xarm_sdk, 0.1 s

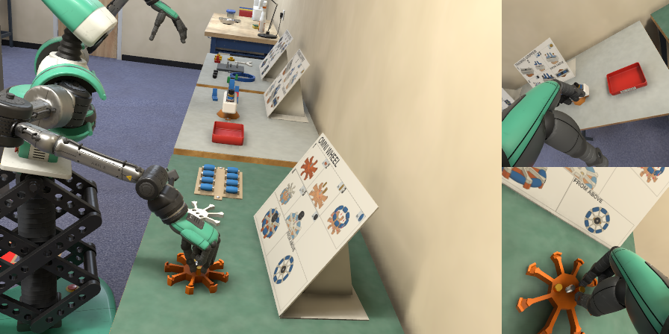R 322 -678 35, 3 -2 -100, 92 -40 4, 1, tips 15 34 124, 16 55 126, 7 45 63, -10 43 56, -22 41 51. L 420 328 348, 0 0 -100, -100 0 0, 96, tips 15 12 123, 21 -106 124, 4 -106 125, -13 -107 122, -28 -104 102. Base. Camera 43 -1565 663, 35 86 -38, 94 -33 13
right.set_servo_cartesian([322.0, -677.5, 35.4, 177.9, 0.3, 66.4])
right.set_gripper_position(10)
right.move_thumb(14.8, 33.8, 124.4)
right.move_index(16.1, 55.3, 126.0)
right.move_middle(6.6, 44.7, 62.7)
right.move_ring(-10.0, 43.1, 55.9)
right.move_little(-21.7, 40.9, 50.9)
left.set_servo_cartesian([419.6, 328.5, 347.8, 180.0, 0.0, -90.0])
left.set_gripper_position(850)
left.move_thumb(15.1, 12.0, 123.1)
left.move_index(21.1, -105.7, 124.2)
left.move_middle(4.0, -106.2, 125.3)
left.move_ring(-12.5, -106.9, 121.5)
left.move_little(-28.1, -104.4, 102.2)
base.move(0.0, 0.0, 0.0)

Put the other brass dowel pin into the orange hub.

right.set_servo_cartesian([321.5, -677.2, 32.9, 177.9, 0.3, 66.4])
right.set_gripper_position(0)
right.move_thumb(18.8, 48.8, 120.4)
right.move_index(18.5, 41.2, 120.9)
right.move_ring(-10.1, 43.4, 55.7)
right.move_little(-21.7, 41.9, 50.9)
left.set_servo_cartesian([419.7, 328.4, 347.8, 180.0, 0.0, -90.0])
base.move(0.0, 0.1, 0.0)
